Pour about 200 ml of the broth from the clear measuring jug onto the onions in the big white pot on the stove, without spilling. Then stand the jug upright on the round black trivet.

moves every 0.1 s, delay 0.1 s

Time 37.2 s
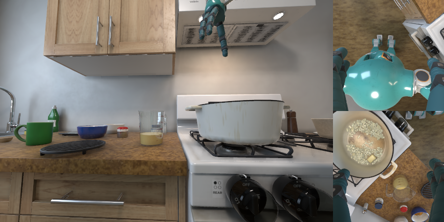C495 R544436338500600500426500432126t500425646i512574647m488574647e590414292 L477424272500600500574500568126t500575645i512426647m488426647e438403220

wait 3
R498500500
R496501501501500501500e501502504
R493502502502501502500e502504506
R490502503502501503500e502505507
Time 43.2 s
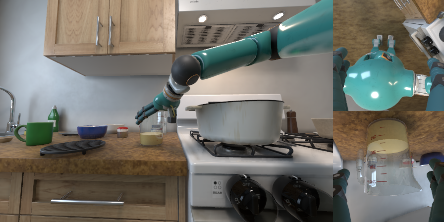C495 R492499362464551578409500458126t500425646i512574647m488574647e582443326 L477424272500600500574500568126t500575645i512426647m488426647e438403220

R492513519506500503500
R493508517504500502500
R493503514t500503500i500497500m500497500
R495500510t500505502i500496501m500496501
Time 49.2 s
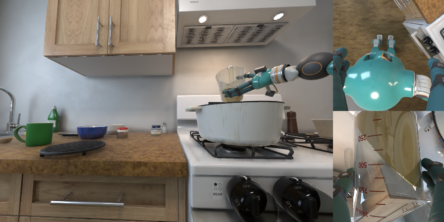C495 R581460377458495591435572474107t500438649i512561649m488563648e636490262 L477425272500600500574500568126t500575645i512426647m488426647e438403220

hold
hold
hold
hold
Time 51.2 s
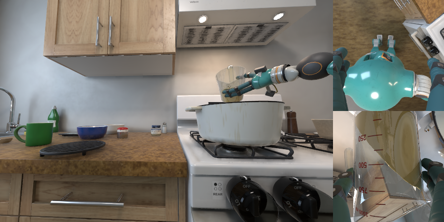C495 R581460377458495591435572474107t500438649i512561649m488563648e636490262 L477425272500600500574500568126t500575645i512426647m488426647e438403220

hold
hold
Ri500479502m500481503
hold
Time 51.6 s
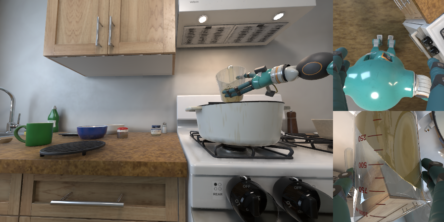C495 R581460377458495591435572474107t500438649i512561649m488563648e636490262 L477425272500600500574500568126t500575645i512426647m488426647e438403220

hold
hold
hold
hold
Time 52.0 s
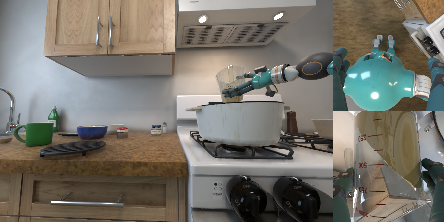C495 R581460377458495591435572474107t500438649i512561649m488563648e636490262 L477425272500600500574500568126t500575645i512426647m488426647e438403220

hold
hold
hold
hold
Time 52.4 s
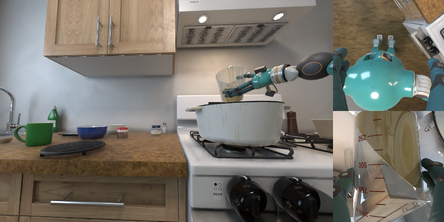C495 R581460377458495591435572474107t500438649i512561649m488563648e636490262 L477425272500600500574500568126t500575645i512426647m488426647e438403220

hold
hold
hold
hold
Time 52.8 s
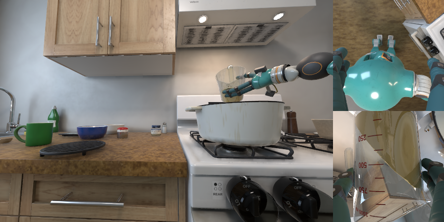C495 R581460377458495591435572474107t500438649i512561649m488563648e636490262 L477425272500600500574500568126t500575645i512426647m488426647e438403220

hold
hold
hold
hold
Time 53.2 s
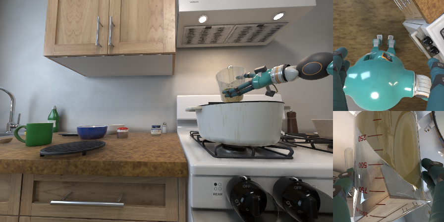C495 R581460377458495591435572474107t500438649i512561649m488563648e636490262 L477425272500600500574500568126t500575645i512426647m488426647e438403220

hold
hold
hold
hold
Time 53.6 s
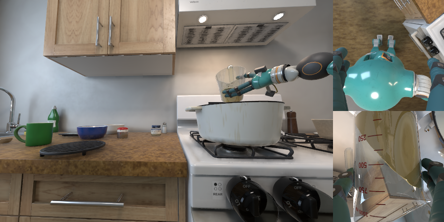C495 R581460377458495591435572474107t500438649i512561649m488563648e636490262 L477425272500600500574500568126t500575645i512426647m488426647e438403220

hold
hold
hold
hold
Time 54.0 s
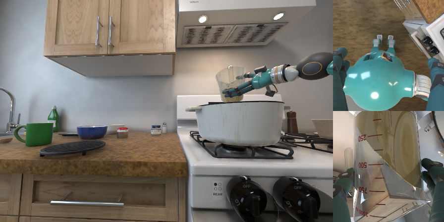C495 R581460377458495591435572474107t500438649i512561649m488563648e636490262 L477425272500600500574500568126t500575645i512426647m488426647e438403220

hold
hold
hold
hold
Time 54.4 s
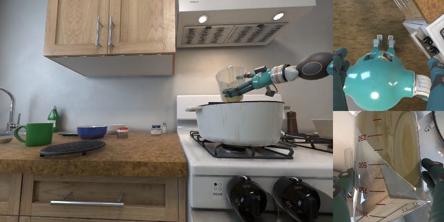C495 R581460377458495591435572474107t500438649i512561649m488563648e636490262 L477425272500600500574500568126t500575645i512426647m488426647e438403220

hold
Ri500478503
hold
hold
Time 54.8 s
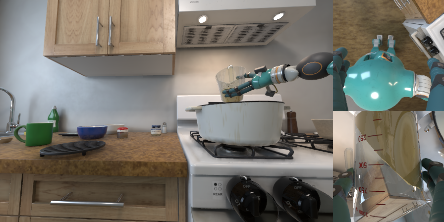C495 R581460377458495591435572474107t500438649i512561649m488563648e636490262 L477425272500600500574500568126t500575645i512426647m488426647e438403220

hold
hold
hold
hold
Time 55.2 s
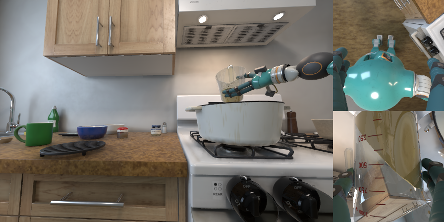C495 R581460377458495591435572474107t500438649i512561649m488563648e636490262 L477425272500600500574500568126t500575645i512426647m488426647e438403220

hold
hold
hold
hold
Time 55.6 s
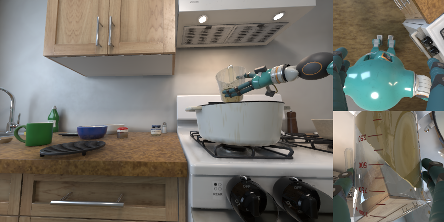C495 R581460377458495591435572474107t500438649i512561649m488563648e636490262 L477425272500600500574500568126t500575645i512426647m488426647e438403220

R500499500502500499500
R499500500503500498500
R499502499506500497500
R499503498508500496500e498512497
